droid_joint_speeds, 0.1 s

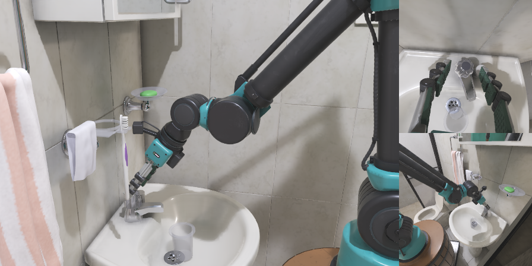R joints -32 9 139 3 55 -6, 688 271 870, 46 34 -82, 60 -80 0, 56. Camera -58 587 1288, 78 -53 -33, -56 -83 1

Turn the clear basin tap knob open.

[-0.01, 0.16, 0.12, -0.01, 0.00, 0.02, 0.52]
